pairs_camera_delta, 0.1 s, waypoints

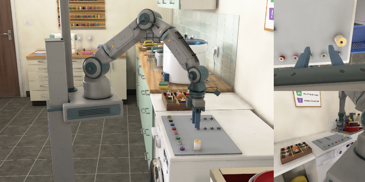R 263 143 1428, 1 96 27, 4 27 -96, 44. Base. Camera 624, 0 -96 -27

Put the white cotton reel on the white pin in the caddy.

position x=-2 y=+32 z=-54 rotation rx=+0.0 ry=+0.3 rz=-0.2 | base forward=+0 left=+0 turn_left=+0.1
